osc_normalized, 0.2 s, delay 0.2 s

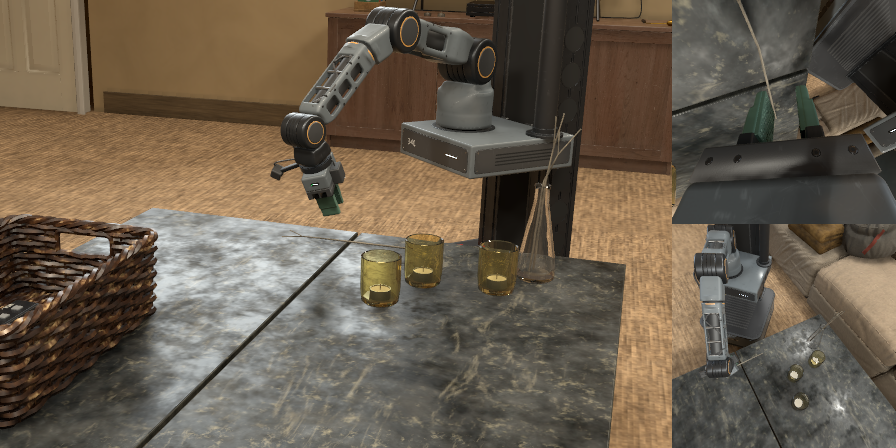R 531 182 548, -42 -8 -90, -58 -74 34, 29. Camera 1446 1858 1097, -46 -84 -30, -88 48 2

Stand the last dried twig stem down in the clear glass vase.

[0.063, -0.057, -0.010, 0.269, 0.064, -0.037, 0.39]
